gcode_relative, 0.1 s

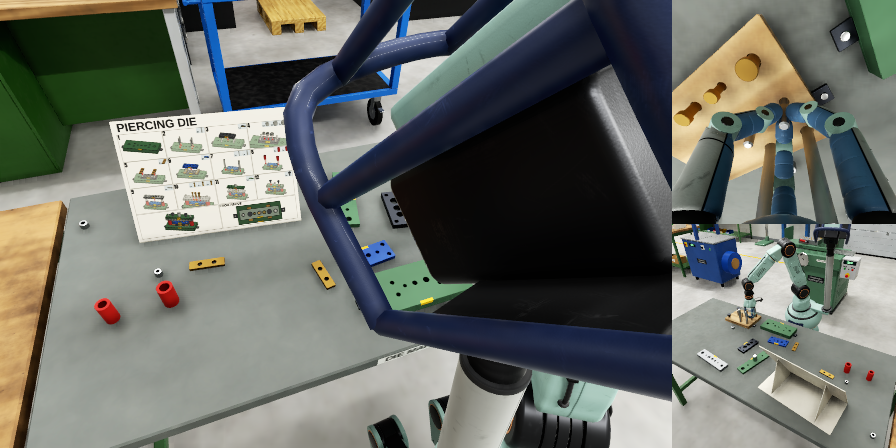R 335 -219 60, 1 0 -100, 90 43 1, 5, tips 0 -10 147, 9 5 146, -9 6 146. Base. Camera -94 377 759, 64 -25 -73, -33 -94 3

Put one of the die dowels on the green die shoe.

G91 G1 X0.0 Y0.0 Z2.9 A0.0 B0.0 C0.0 S0.0
